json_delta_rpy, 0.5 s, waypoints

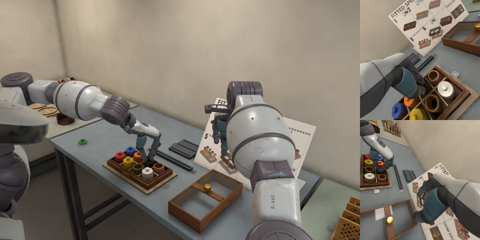R 802 47 1015, 0 0 -100, 45 89 1, 52, tips 21 22 154, 34 94 155, 9 94 155. L 644 306 877, 0 1 -100, -100 -4 0, 8, tips 21 -39 154, 30 -62 155, 5 -72 155. Base. Camera 238 -608 1511, 47 77 -43, 86 -51 1

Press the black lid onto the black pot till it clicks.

{"right": {"position": {"x": 0.0, "y": 0.0, "z": -0.3}, "thumb": {"thumb_x": 0.1, "thumb_y": 0.0, "thumb_z": 0.0}, "index": {"index_x": 0.0, "index_y": -0.2, "index_z": 0.0}, "middle": {"middle_x": 0.0, "middle_y": -0.3, "middle_z": 0.0}}, "left": {"position": {"x": 0.3, "y": 0.0, "z": -0.3}, "grip": 0.23, "thumb": {"thumb_x": 0.4, "thumb_y": 4.4, "thumb_z": -0.4}, "index": {"index_x": 0.0, "index_y": -19.5, "index_z": -0.2}, "middle": {"middle_x": 0.8, "middle_y": -9.3, "middle_z": -0.4}}, "base": {"forward": -0.1, "left": 0.0, "turn_left": 0.0}}
